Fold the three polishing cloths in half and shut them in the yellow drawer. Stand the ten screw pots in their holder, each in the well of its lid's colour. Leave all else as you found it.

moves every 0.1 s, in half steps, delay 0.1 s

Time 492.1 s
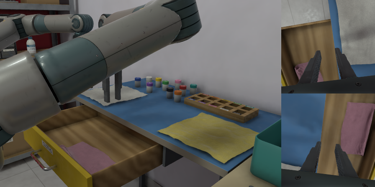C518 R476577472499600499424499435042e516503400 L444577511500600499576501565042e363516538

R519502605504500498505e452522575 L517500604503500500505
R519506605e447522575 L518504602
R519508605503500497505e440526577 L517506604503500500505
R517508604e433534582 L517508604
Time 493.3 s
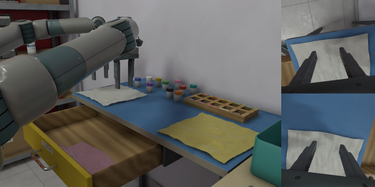C518 R484580521499600499423498436060e481518436 L451580559500600499577501564060e369521538

L501496496503500500500
hold
hold
R497506495 L498506496
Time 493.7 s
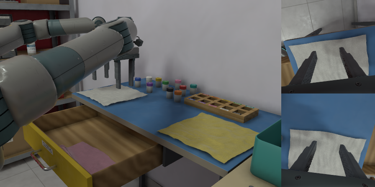C518 R484580521500600499423500436060e480518436 L452580559500600500577500564060e369521538

R495518493503498500496 L498516493500498500496
R495534490 L495534490
R495548490502498501494 L493546489
R496554489500498500500 L492554488500498500500e493524505
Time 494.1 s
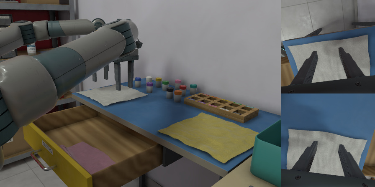C518 R484583521500600500424500435056e483519435 L451583559500600500576500565056e369522538

R495554490 L492554488e496524505
R496542492500498500500 L495542490500498500500e496514502
R498532493 L498528493500498500497e502514501
R500518494 L498518496
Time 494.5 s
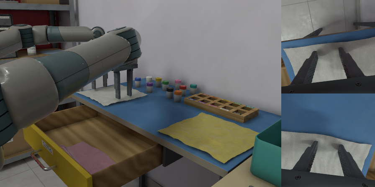C518 R483593520500600500425500434054e487524434 L450593557500600500575500566056e367526539

R500512494 L500512497
L500506497
R500504497
hold
